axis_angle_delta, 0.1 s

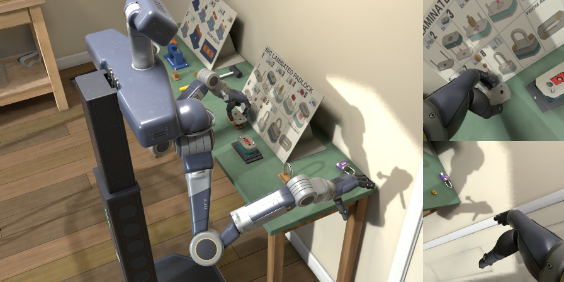R 496 -433 183, 50 -29 -82, 84 39 37, 96, tips 15 -12 123, 21 106 124, 4 106 125, -13 107 122, -28 104 102. L 448 240 70, 0 0 -100, -100 0 0, 43, tips 15 -18 125, 24 -75 125, 6 -76 125, -10 -42 57, -22 -41 52. Base. Camera -299 -1254 1346, 30 71 -64, 90 -42 -5

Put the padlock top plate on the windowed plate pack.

right position: 0.0 0.0 0.0; thumb: 0.0 0.0 0.0; ring: 0.0 0.0 0.0
left position: -1.3 -4.8 1.7; rotation: -0.75 0.63 -0.21 0.2; gripper: 2.8; thumb: 0.2 -2.1 -0.4; index: -0.1 1.1 -0.2; middle: 0.0 1.0 -0.3; ring: 0.0 -0.1 -0.1; little: 0.0 0.0 -0.1
base: 0.0 0.0 0.0
